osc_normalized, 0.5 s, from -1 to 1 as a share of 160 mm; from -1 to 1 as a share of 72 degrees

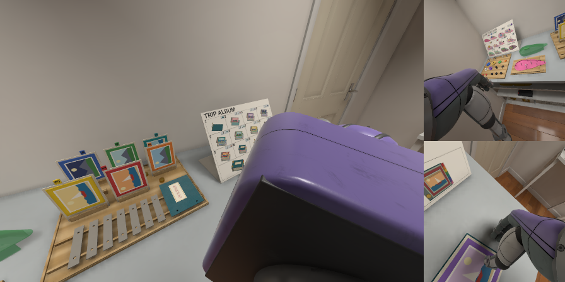R 12 -642 33, 18 31 -94, -47 -81 -35, 40, tips 15 19 124, 21 75 126, 4 74 125, -12 75 122. L 290 380 362, 0 0 -100, -100 0 0, 96, tips 15 12 123, 21 -106 124, 4 -106 125, -13 -107 122. Base. Head -65 30. Camera 140 -82 464, 36 -79 -50, -91 -42 0

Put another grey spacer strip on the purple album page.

[-0.038, -0.069, 0.114, -0.105, 0.065, 0.001, 0.15, 0.000, 0.000, 0.000, 0.000, 0.000, 0.000, 0.000, 0.000, 0.000, 0.000, 0.000, 0.000, 0.000, 0.000, 0.000, 0.000, 0.000, 0.000, -1.00, 0.000, 0.000, 0.000, 0.000, 0.000, 0.000, 0.000, 0.000, 0.000, 0.000, 0.000, 0.000, 0.000, 0.000, 0.000, 0.000, 0.000]
